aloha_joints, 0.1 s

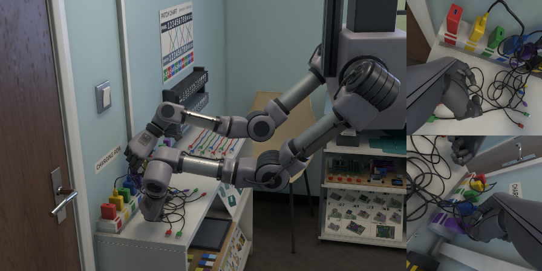R joints 43 -10 64 14 -69 -81, 720 -137 108, 48 -23 -85, 30 95 -8, 0, tips 19 38 125, 21 54 122, 5 34 76, -11 32 67, -26 33 61. L joints 37 -11 61 24 -86 43, 602 28 52, -37 -76 -53, -75 -9 65, 12, tips 15 -27 108, 23 -65 110, 5 -44 74, -11 -40 66, -27 -38 59. Torso joints 457. Base. Camera 369 1412 785, 7 -94 -34, -100 -6 -3
[0.654, -0.191, 1.069, 0.414, -1.499, 0.747, 0.13, 0.015, -0.027, 0.108, 0.023, -0.065, 0.110, 0.005, -0.044, 0.074, -0.011, -0.040, 0.066, -0.027, -0.038, 0.059, 0.744, -0.170, 1.115, 0.248, -1.201, -1.414, 0.00, 0.019, 0.038, 0.125, 0.021, 0.054, 0.122, 0.005, 0.034, 0.076, -0.011, 0.032, 0.067, -0.026, 0.033, 0.061, 0.457, 0.000, 0.000, 0.000]

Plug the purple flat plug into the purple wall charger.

[0.650, -0.192, 1.076, 0.413, -1.503, 0.748, 0.13, 0.015, -0.027, 0.108, 0.023, -0.066, 0.110, 0.005, -0.044, 0.074, -0.011, -0.040, 0.066, -0.027, -0.038, 0.059, 0.728, -0.162, 1.113, 0.273, -1.186, -1.420, 0.00, 0.024, 0.072, 0.107, 0.019, 0.032, 0.109, 0.005, 0.034, 0.077, -0.010, 0.032, 0.068, -0.026, 0.033, 0.061, 0.457, 0.000, 0.000, 0.000]
